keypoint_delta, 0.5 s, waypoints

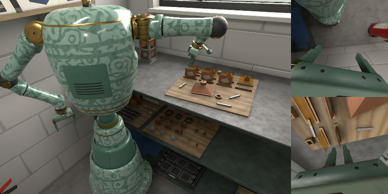R 262 522 1176, -23 96 14, -53 0 -85, 22. L -580 851 1006, -1 100 1, -83 0 -55, 110. Base. Camera 1497, -3 54 84, 100 6 0

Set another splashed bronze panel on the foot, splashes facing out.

R488527507502500503498500495 L500501500 B500500500
